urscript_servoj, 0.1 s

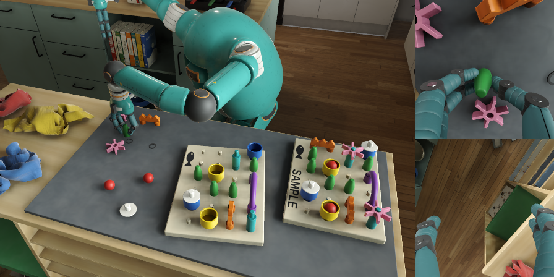R joints 141 111 -81 117 119 -111 -30, 364 -377 1057, 0 1 -100, 32 95 1, 126, tips 0 -75 146, 12 74 147, -12 74 147. L joints 110 56 -66 99 94 -94 0, 519 105 887, 1 -3 -100, -37 93 -3, 16, tips 0 16 144, 12 -17 145, -12 -17 146. Torso joints 370. Base. Camera 820 1060 1661, -43 -63 -65, -82 57 -2
servoj([2.4669, 1.9309, -1.4158, 2.0359, 2.0734, -1.9286, -0.5299]) # right
rq_move(0) # right
set_thumb([0.000, -0.075, 0.146]) # right
set_index([0.012, 0.074, 0.147]) # right
set_middle([-0.012, 0.074, 0.147]) # right
servoj([1.9211, 0.9729, -1.1577, 1.7324, 1.6408, -1.6428, 0.0007]) # left
rq_move(224) # left
set_thumb([0.000, 0.016, 0.144]) # left
set_index([0.012, -0.017, 0.145]) # left
set_middle([-0.012, -0.017, 0.146]) # left
set_torso([0.370])
set_base([0.000, 0.000, 0.0000])

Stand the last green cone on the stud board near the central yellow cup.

rq_move(254) # left
set_thumb([0.000, -0.009, 0.131]) # left
set_index([0.012, 0.002, 0.137]) # left
set_middle([-0.012, 0.004, 0.136]) # left
